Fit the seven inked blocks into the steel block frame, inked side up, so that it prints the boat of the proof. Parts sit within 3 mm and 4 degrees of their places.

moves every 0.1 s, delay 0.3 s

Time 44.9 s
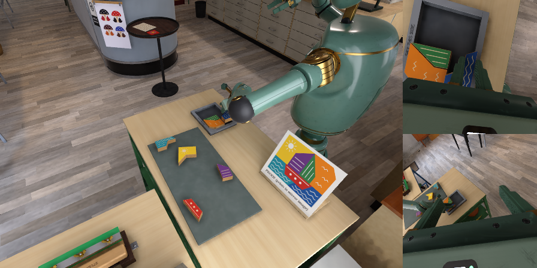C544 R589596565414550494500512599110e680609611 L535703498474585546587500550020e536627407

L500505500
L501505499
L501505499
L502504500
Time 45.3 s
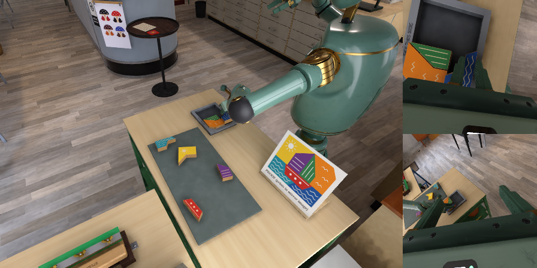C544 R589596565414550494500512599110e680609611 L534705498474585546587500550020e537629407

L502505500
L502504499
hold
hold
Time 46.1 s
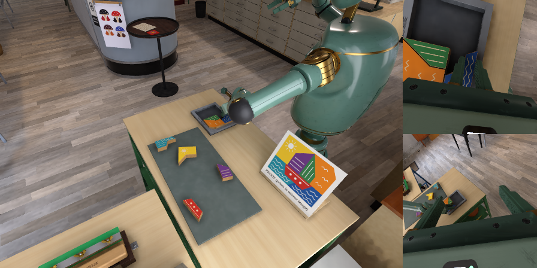C544 R589596565414550494500512599110e680609611 L535708497474585546587500550026e537630408

hold
hold
L500490500
L500481499
L500477495500497499500
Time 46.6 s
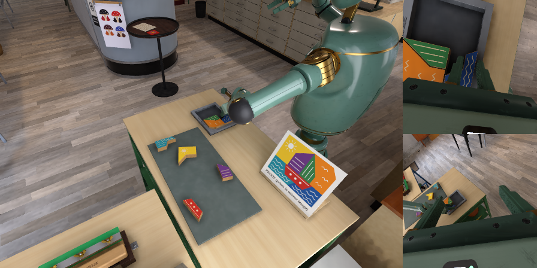C544 R589596565414550494500512599110e680609611 L535708498474585546587500550026e537630408

L498477488499492499521
L493484475497483498500e503487487
L488492461496474497500
L485497451496467496500
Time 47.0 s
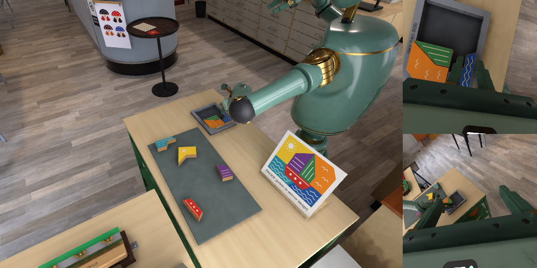C544 R589596565414550494500512599110e680609611 L534699495472586544584500554028e537626404

L484498446496463495500
L484498444497461494500
L484498444498461494500
L483499443498461493500
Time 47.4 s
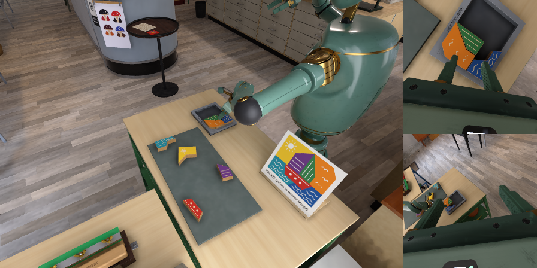C544 R589596565414550494500512599110e680609611 L528696476462589523551499586047e541621396

L483499443499461493500
L483499444500461493500
L484500444501461493500
L483501444502462494500
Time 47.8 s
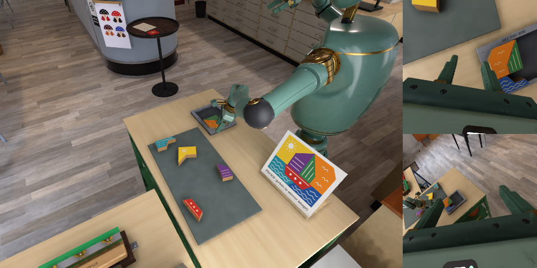C544 R589596565414550494500512599110e680609611 L520696451464593499495499600047e548615386

L483501444503462494500
L484501445504462495500
L484501444504462496500
L483502444505462496500
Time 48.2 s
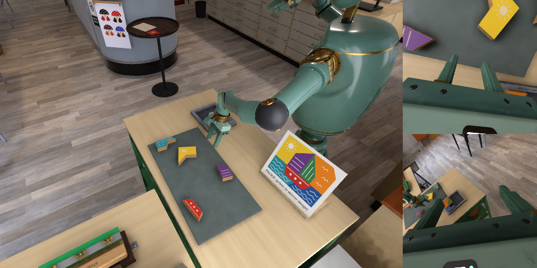C544 R589596565414550494500512599110e680609611 L512696427479597485440499580047e555610378

L483503445506462497500
L483503445506463498500e506500495
L483503445506462499500e503502497
L483504445507462500500e498503501
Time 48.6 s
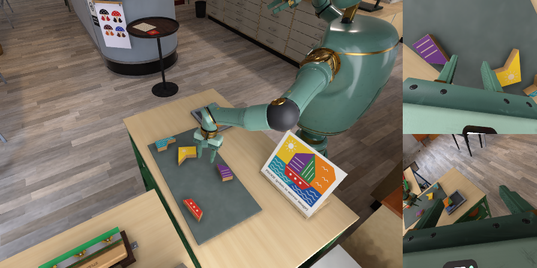C544 R589596565414550494500512599110e680609611 L504697403494599485406500534047e559607375

L483505445506463501500e493504504
L484506447506464502500
L485505451505467502500
L488503462503475502500
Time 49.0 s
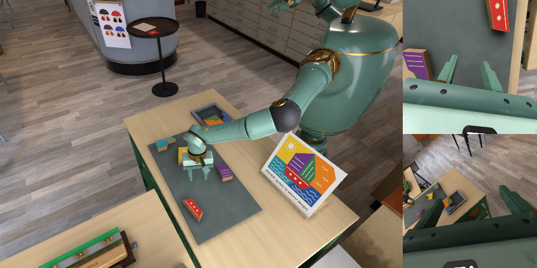C544 R589596565414550494500512599110e679609611 L497699379502600494403500477047e558609375

L493502476502484502500
L497502489500492501500
hold
L500500500
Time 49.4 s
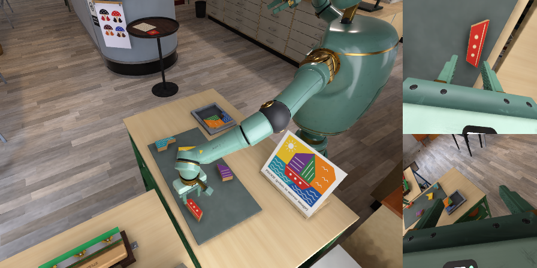C544 R589596565414550494500512599110e679609611 L491701362500600501419501441047e554613379

hold
hold
hold
L501506500
L502512500
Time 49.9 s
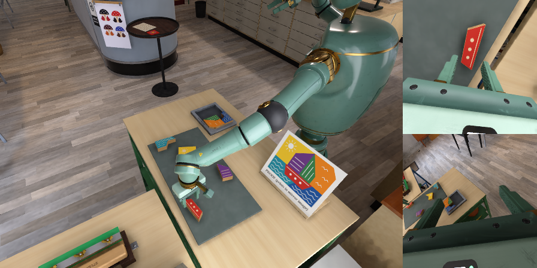C544 R589596565414550494500512599110e679609611 L491701361500600500420500440047e553613380

L501515500
L501514500
L501511500
L500506500
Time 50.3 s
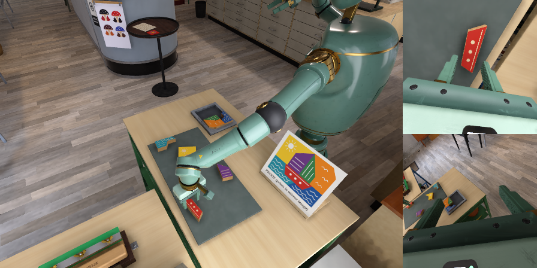C544 R589596565414550494500512599110e679609611 L492706361500600500420500440047e552615381

L500503500
hold
hold
L500499500500501501476
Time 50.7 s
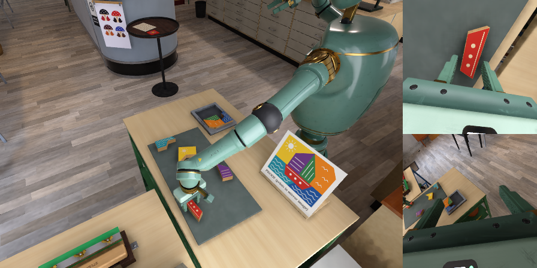C544 R589596565414550494500512599110e679609611 L492709361500600500420500440047e550617383

hold
L500499500500500500500
hold
hold
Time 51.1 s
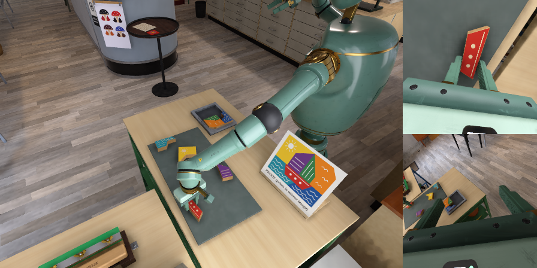C544 R589596565414550494500512599110e679609611 L492709361500600500420500441029e551617382

L501499500500500500493
hold
hold
L500500500500500500504
L500499500
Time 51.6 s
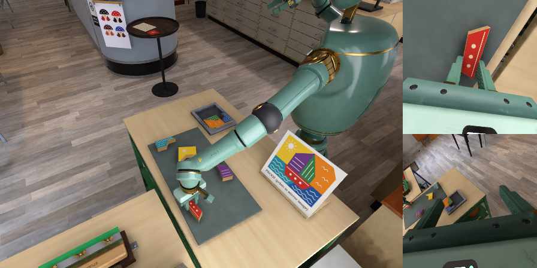C544 R589596565414550494500512599110e679609611 L492709362500600500420500440028e551617382

L501492500
L501483500
L502476504
L504473512
L507481526500501500500
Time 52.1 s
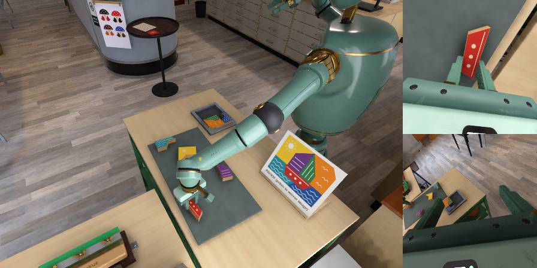C544 R589596565414550494500512599110e679609611 L492706362500600499420500440028e552615381

L510492540
L511497550501501499500
L512497555501502499500e506498495
L513498558e503500497
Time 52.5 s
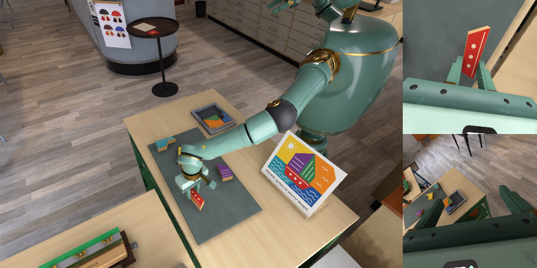C544 R589596565414550494500512599110e679609611 L495698375499600499419499441028e559608375

L514498558500501499500e498502501
L514498558500502499500
L513499557
L512499558501502499500
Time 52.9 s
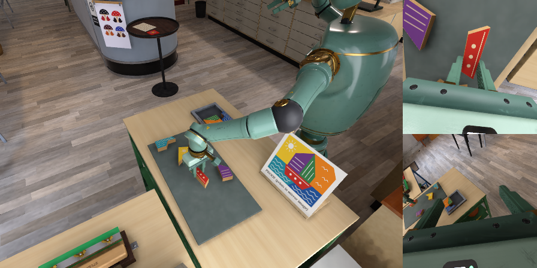C544 R589596565414550494500512599110e679609611 L500697397499600499418499443028e560607374

L513500557
L513500557500502500500
L513500557
L513501557500501499500
